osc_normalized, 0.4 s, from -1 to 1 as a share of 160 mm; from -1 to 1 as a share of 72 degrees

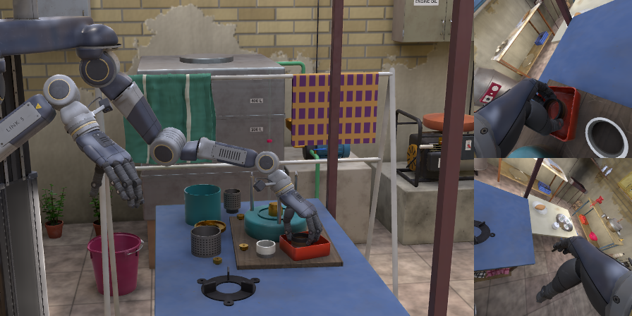R 463 -204 331, 0 0 -100, 100 0 0, 96, tips 15 -12 123, 21 106 124, 4 106 125, -13 107 122, -28 104 102. L 637 377 57, 0 0 -100, -100 3 0, 45, tips 14 -17 124, 21 -76 126, 4 -79 125, -12 -71 121, -27 -73 109. Base. Camera 1268 -1162 735, -46 85 -26, 88 48 -1

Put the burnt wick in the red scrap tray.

[0.000, 0.000, 0.000, 0.000, 0.000, 0.000, -1.00, 0.000, 0.000, 0.000, 0.000, 0.000, 0.000, 0.000, 0.000, 0.000, 0.000, 0.000, 0.000, 0.000, 0.000, 0.000, 0.000, 0.003, -0.065, 0.000, 0.000, 0.000, 0.31, -0.010, 0.219, 0.063, 0.006, -0.131, 0.026, -0.003, -0.085, 0.020, -0.004, -0.025, 0.004, 0.000, -0.007, 0.000, 0.000, 0.000, 0.000]
